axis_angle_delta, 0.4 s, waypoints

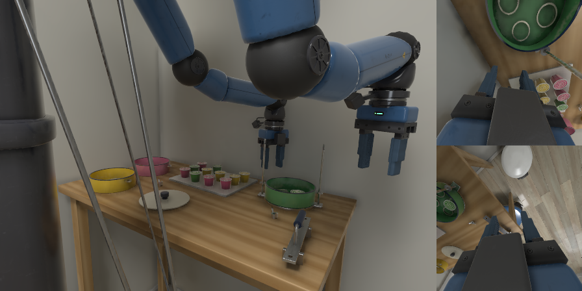R 509 -170 182, 0 0 -100, 0 -100 0, 50. L 569 211 87, 0 0 -100, -99 12 0, 50. Base. Camera -47 -449 317, 51 84 -19, 86 -51 2

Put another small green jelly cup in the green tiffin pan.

right position: 0.0 0.0 0.0
left position: -6.0 13.2 0.0; rotation: 0.00 0.00 1.00 4.2
base: 0.0 0.0 0.0
